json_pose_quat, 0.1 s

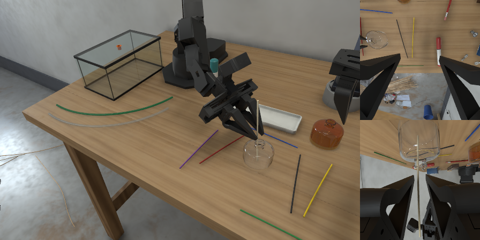R 335 -125 85, 25 87 -43, -96 28 1, 19. L 348 48 186, -3 0 -100, 7 100 0, 66. Camera 751 -1 463, -61 -48 -63, -57 82 -7
{"right": {"position": [0.335, -0.125, 0.085], "rotation": [0.425, -0.505, 0.679, 0.322], "gripper": 0.019}, "left": {"position": [0.348, 0.048, 0.186], "rotation": [0.015, -0.033, -0.999, 0.001], "gripper": 0.066}}

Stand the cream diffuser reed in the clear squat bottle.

{"right": {"position": [0.334, -0.125, 0.085], "rotation": [0.424, -0.506, 0.678, 0.322], "gripper": 0.042}, "left": {"rotation": [0.014, -0.033, -0.999, 0.001]}}
